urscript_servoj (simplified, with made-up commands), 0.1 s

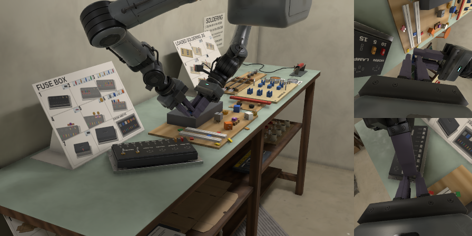R joints 52 44 -124 123 15 -35 -133, 254 -12 136, 31 64 -71, 90 -44 0, 18. L joints 64 39 -110 111 -34 3 -55, 264 12 149, -29 -62 -73, -31 -66 69, 14. Torso joints 632. Base. Camera -436 1377 649, 45 -83 -33, -88 -48 1
right: servoj([0.9096, 0.7605, -2.1663, 2.1533, 0.2671, -0.6176, -2.3280])
right: rq_move(206)
left: servoj([1.1135, 0.6762, -1.9148, 1.9325, -0.5968, 0.0541, -0.9599])
left: rq_move(217)
set_torso([0.632])
set_base([0.000, 0.000, 0.0000])

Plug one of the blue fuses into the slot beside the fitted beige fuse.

right: rq_move(218)
left: servoj([1.1140, 0.6684, -1.9151, 1.9237, -0.6002, 0.0598, -0.9648])
left: rq_move(255)
